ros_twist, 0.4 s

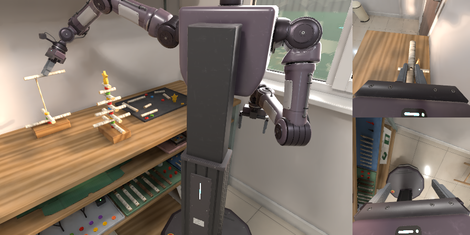R 307 -105 23, 0 0 -100, 0 -100 0, 110. L -85 838 314, -62 24 -75, 36 93 0, 19. Base. Camera -751 -184 611, 80 39 -47, 43 -90 -1

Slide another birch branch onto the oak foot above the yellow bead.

right_twist: {linear: {x: 0.001, y: 0.000, z: 0.000}, angular: {x: 0.00, y: 0.00, z: 0.00}}
right_gripper: {position: 0.110}
left_twist: {linear: {x: -0.011, y: 0.017, z: 0.006}, angular: {x: 0.00, y: 0.00, z: 0.00}}
left_gripper: {position: 0.000}
cmd_vel: {linear: {x: 0.000, y: 0.000}, angular: {z: 0.000}}
